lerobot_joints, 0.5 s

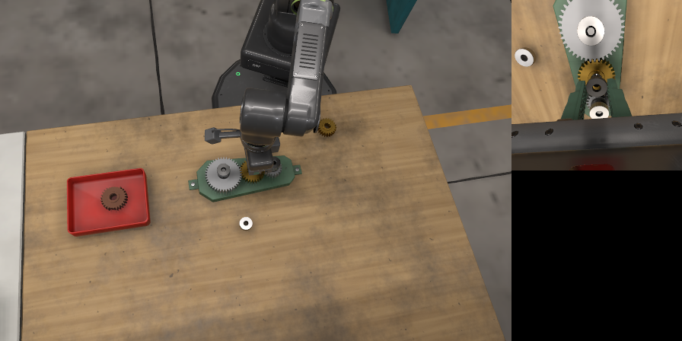R joints -10 34 73 0 73 -107, 591 30 83, 0 0 -100, -89 -45 0, 27. Torso joints 345. Base. Camera 952 85 929, -38 -5 -92, -29 96 7
{"j1.pos": -10.2, "j2.pos": 33.8, "j3.pos": 73.1, "j4.pos": 0.1, "j5.pos": 73.2, "j6.pos": -106.6, "grip.pos": 24, "t1.pos": 344.6, "forward.pos": 0.0, "left.pos": 0.0, "turn_left.pos": 0.0}

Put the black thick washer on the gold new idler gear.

{"j1.pos": -10.2, "j2.pos": 34.4, "j3.pos": 74.0, "j4.pos": 0.1, "j5.pos": 71.6, "j6.pos": -106.6, "grip.pos": 15, "t1.pos": 344.6, "forward.pos": 0.0, "left.pos": -0.2, "turn_left.pos": 0.0}
